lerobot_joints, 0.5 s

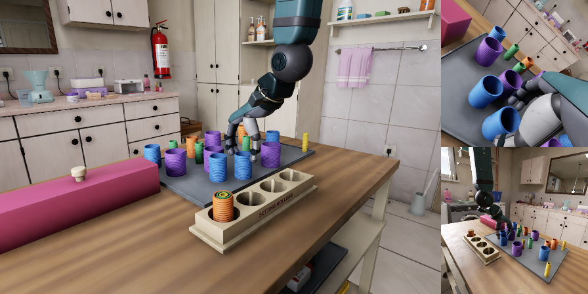R joints 3 60 115 -33 0, 552 -13 68, 0 0 -100, 100 -6 0, 51, tips 15 14 125, 24 80 125, 7 80 126. Torso joints 808. Camera 138 417 274, 72 -62 -30, -66 -75 -2
{"j1.pos": 3.3, "j2.pos": 60.3, "j3.pos": 115.2, "j4.pos": -32.7, "j5.pos": 0.0, "grip.pos": 53, "thumb_x.pos": 14.5, "thumb_y.pos": 13.6, "thumb_z.pos": 124.5, "index_x.pos": 24.0, "index_y.pos": 79.9, "index_z.pos": 125.4, "middle_x.pos": 6.5, "middle_y.pos": 79.6, "middle_z.pos": 125.8, "t1.pos": 807.7}

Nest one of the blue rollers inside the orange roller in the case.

{"j1.pos": 3.3, "j2.pos": 61.8, "j3.pos": 114.3, "j4.pos": -33.3, "j5.pos": 0.0, "grip.pos": 40, "thumb_x.pos": 15.3, "thumb_y.pos": 18.1, "thumb_z.pos": 124.6, "index_x.pos": 24.0, "index_y.pos": 69.6, "index_z.pos": 125.5, "middle_x.pos": 6.5, "middle_y.pos": 73.6, "middle_z.pos": 125.5, "t1.pos": 807.8}
